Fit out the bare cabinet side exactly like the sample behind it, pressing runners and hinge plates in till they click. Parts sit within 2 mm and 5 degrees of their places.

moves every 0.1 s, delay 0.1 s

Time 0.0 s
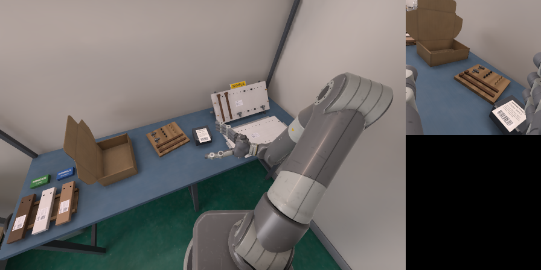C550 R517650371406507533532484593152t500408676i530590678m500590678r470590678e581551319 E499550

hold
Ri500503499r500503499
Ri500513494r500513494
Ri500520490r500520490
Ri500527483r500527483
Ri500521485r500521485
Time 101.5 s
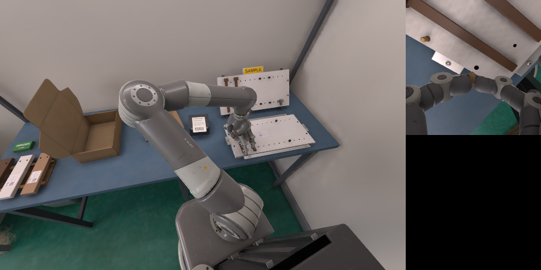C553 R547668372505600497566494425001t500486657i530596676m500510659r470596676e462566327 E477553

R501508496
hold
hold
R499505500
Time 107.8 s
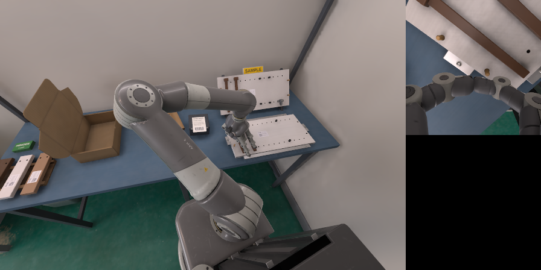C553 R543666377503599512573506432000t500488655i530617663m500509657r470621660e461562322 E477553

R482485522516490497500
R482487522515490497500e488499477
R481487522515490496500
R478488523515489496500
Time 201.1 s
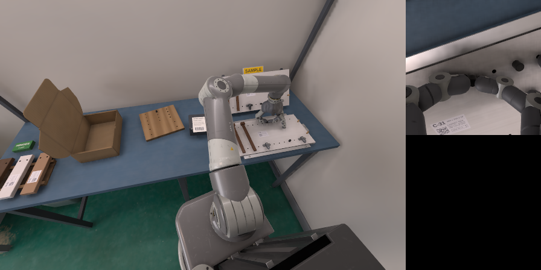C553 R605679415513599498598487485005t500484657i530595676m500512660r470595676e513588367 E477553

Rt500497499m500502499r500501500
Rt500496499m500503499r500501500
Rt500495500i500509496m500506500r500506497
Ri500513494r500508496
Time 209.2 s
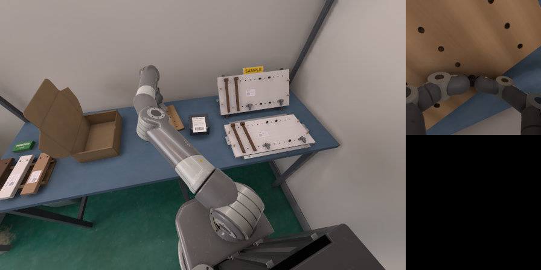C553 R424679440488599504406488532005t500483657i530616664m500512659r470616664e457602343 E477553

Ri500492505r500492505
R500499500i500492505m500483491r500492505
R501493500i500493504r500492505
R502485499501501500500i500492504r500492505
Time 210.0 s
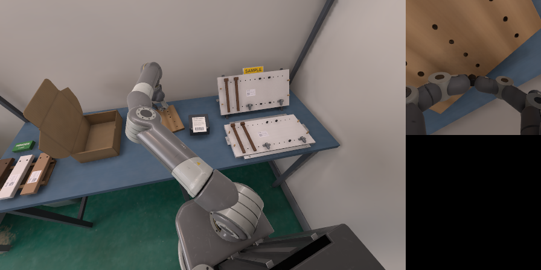C553 R428670439484598513409481538005t500483657i530599675m500512659r470597675e453594335 E477553

R525481492511510506500
R527482491512512507500e488475462
R529483489512513509500e490478464
R533484489511513509500e495479468
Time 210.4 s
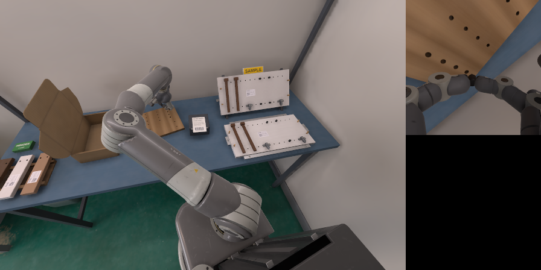C553 R439662436477592533420463547005t500483657i530595676m500512659r470596676e447581319 E477553

R537485489509514509500e498481473
R539486487507516509500
R541487487505517509500
R542489486503517509500
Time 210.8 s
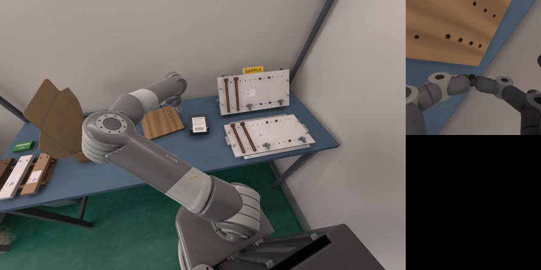C553 R455655431473582550439445557005t500483657i530595676m500512659r470596676e446572306 E477553

R544490486501517509500t500511494r500499500e503489489
R544491485499518508500
R543492485498518507500
R543493485498518507500
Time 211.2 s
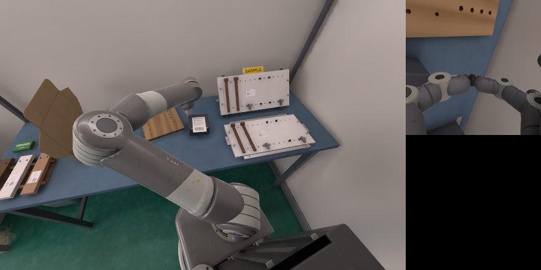C553 R475650424477578558464438570005t500484657i530595676m500512659r470595676e447566301 E477553

R544494485497519507500
R543495486496519507500
R543495486496518506500
R543496485497518506500e503497502
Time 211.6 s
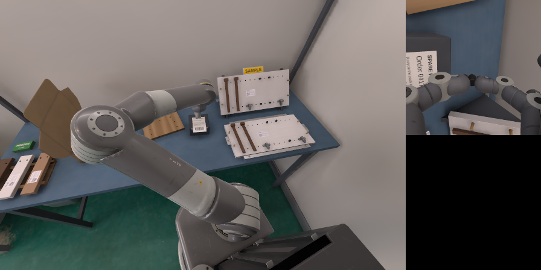C553 R494647418485579560493439579005t500484657i530595676m500512659r470595676e450562300 E477553

R543496484498519506500e502499503
R543496484497519506500e503498505
R544497485497519506500
R543497485498519506500
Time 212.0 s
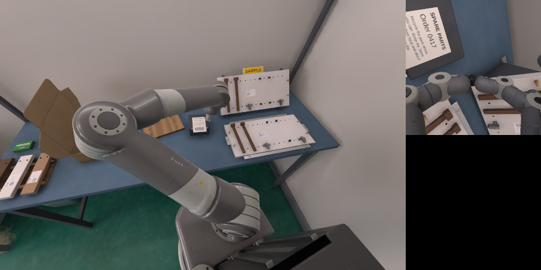C553 R514646411495580560522442579005t500484657i530595676m500512659r470595676e452560301 E477553

R543497484499519505500
R543498483499519505500
R543498484499519505500
R543499484499519505500
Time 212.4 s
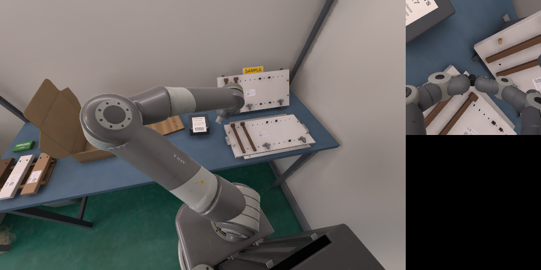C553 R533645403505581559549447569005t500484657i530595676m500512659r470595676e454559305 E477553

R543499483500519505500
R543499483500519505500
R543500483500520504500
R543501484500520504500
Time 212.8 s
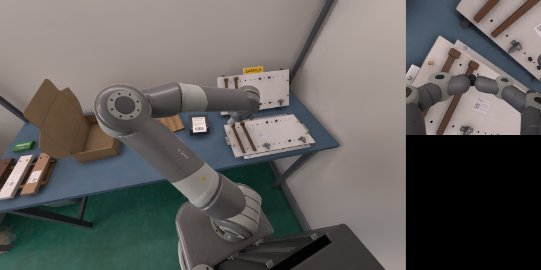C553 R553644396515582556571452551005t500484657i530595676m500512659r470595676e458558312 E477553

R542502484500519505500e512505526
R543504484499519506500
R543507484498519506500
R542509485497518506500
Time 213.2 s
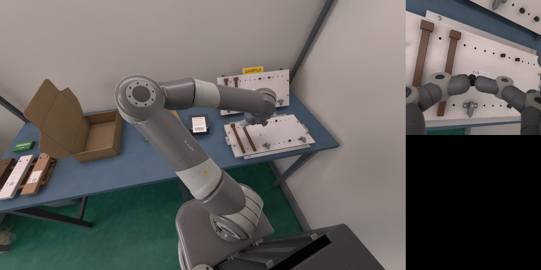C553 R572646388523584549587459528005t500484657i530595676m500512659r470595676e464560324 E477553

R541510486495518506500
R539513488494517507500
R537516489492516508500
R534519490490515508500
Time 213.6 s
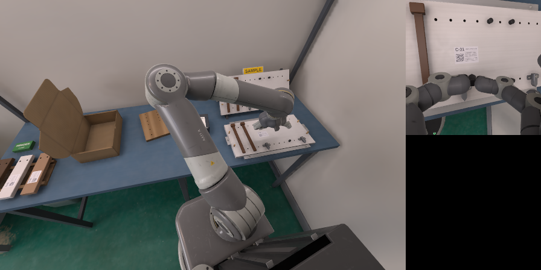C553 R590651382525590536596471506005t500484657i530595676m500512659r470595676e477561338 E477553

R532521491489514508500e534521535
R529523493488514508500
R528525493487513508500
R527527493488512507500
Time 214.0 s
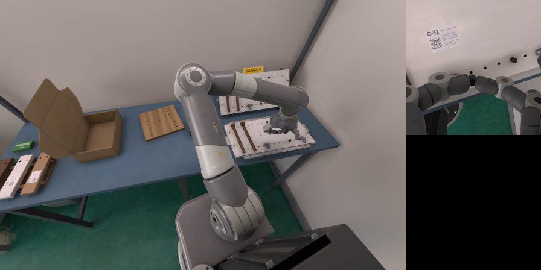C553 R603661378518597514598483488005t500484657i530595676m500512659r470595676e494569353 E477553

R524528494489511505500
R516524497492507503500
R508517499496503501500
R502508499t500511493m500484491
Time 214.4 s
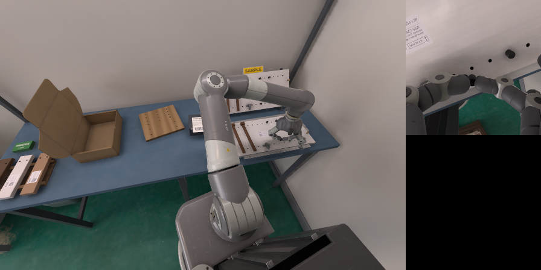C553 R612673375512599497597488477005t500484657i530595676m500512659r470595676e508579363 E477553

hold
hold
hold
R500502500
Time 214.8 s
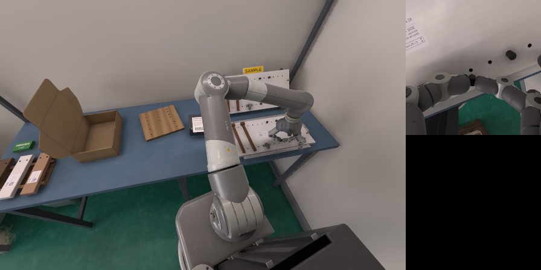C553 R612674375512599497596488476005t500484657i530595676m500512659r470595676e509581364 E477553

R500505501
R500506501
R500505500
R500504500
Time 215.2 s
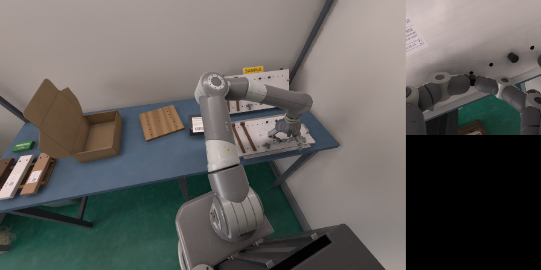C553 R612676375512599497596488477005t500484657i530595676m500512659r470595676e509582365 E477553

R500505500
R500506500
R500505500e500505502
Re500504502
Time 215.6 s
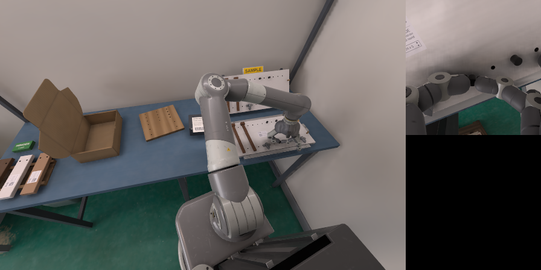C553 R612678375512599497596488477005t500484657i530595676m500512659r470595676e509583365 E477553

R500501500
hold
hold
R500502500
